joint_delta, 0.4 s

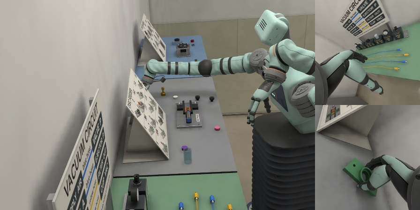R joints 69 55 -24 43 108 -83 -24, 692 -411 14, 0 0 -100, 79 61 0, 39, tips 13 11 105, 20 63 105, 6 63 105. L joints 76 130 -30 111 -112 106 -163, 400 464 340, 0 0 -100, -82 -57 0, 81, tips 13 10 103, 18 -89 104, 3 -90 105. Torso joints 139. Base. Camera 828 1509 922, -10 -90 -43, -99 14 -7

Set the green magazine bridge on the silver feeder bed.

R483545510601541444565485t501517497i499490498m500490497 L501501499501501500500500t500500500
